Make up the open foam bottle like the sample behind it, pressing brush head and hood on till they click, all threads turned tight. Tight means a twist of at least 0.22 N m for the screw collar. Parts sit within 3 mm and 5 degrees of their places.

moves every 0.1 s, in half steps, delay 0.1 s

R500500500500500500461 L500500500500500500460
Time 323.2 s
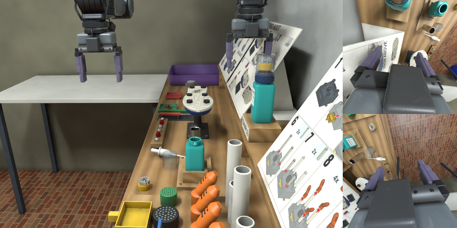C520 R448550460500600500400500507094e451499550 L553544467500600500400500507094e575501554

R508502512500504500500 L488500502500500500460
R519504532500508500500 L469498502500500500460
R531510554500514500500 L456500505
R540512574500522500500 L455502509
R548514586500532500500 L454508511500500500460
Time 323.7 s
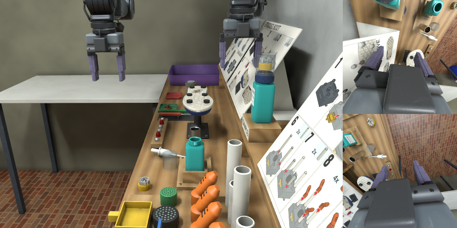C520 R453551469500600500401500516062e451501557 L546544468500600500400500507078e574501553

R552514592500538500500 L453512513500502500460
R554514592500542500500 L453514513500518500463
R555516595501544498500 L454518515499542502500
R553516594501546498500 L456522516499564502500
R553514594500548500500 L457524519500580500500
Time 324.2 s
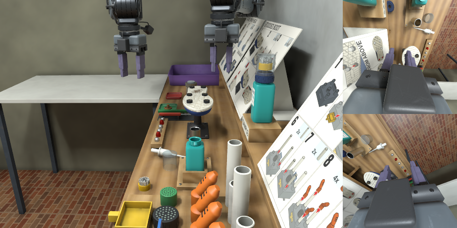C520 R468555494500600500414500552055e447501580 L534548471500600500404500529025e572501553

R554514592500546500500 L457522519500588500500
R554514592501544498500 L457524519500590500500
R556516593501542498500 L459524520500584500500
R555514591500538500500 L460524518502572501500
R547512583500530500500 L469518513502552501500
